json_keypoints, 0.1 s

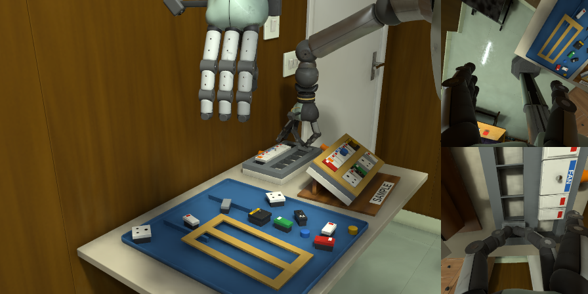R 407 -634 69, -1 1 -100, 92 -38 -1, 0, tips 0 -12 142, 23 90 139, 0 4 142, -23 89 139. L 419 246 455, 0 0 -100, 0 -100 0, 126, tips 0 76 145, 23 -74 147, 0 -74 147, -23 -74 147. Base. Camera 280 813 598, 27 -90 -35, -96 -28 -2
{"right": {"points": [408.5, -635.7, 189.0, 398.1, -630.4, 69.2, 416.6, -638.0, 68.9], "thumb": [0.0, -12.4, 141.7], "index": [23.0, 89.9, 139.2], "middle": [0.0, 4.5, 142.0], "ring": [-23.0, 88.8, 139.3]}, "left": {"points": [419.1, 246.0, 575.3, 418.9, 172.9, 455.3, 418.8, 319.0, 455.3], "thumb": [0.0, 75.7, 144.9], "index": [23.0, -74.1, 146.5], "middle": [0.0, -74.1, 146.5], "ring": [-23.0, -74.1, 146.5]}, "base": [0.0, 0.0, 0.000]}

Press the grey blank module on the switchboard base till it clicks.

{"right": {"points": [407.6, -637.7, 199.4, 390.9, -629.6, 79.5, 423.2, -643.1, 79.3], "thumb": [0.0, -18.0, 145.2], "index": [23.0, 102.5, 128.8], "middle": [0.0, 16.2, 146.8], "ring": [-23.0, 101.5, 129.7]}, "left": {"points": [420.1, 243.8, 576.0, 419.8, 171.0, 455.9, 419.7, 317.1, 456.1]}, "base": [0.5, -0.3, 0.000]}
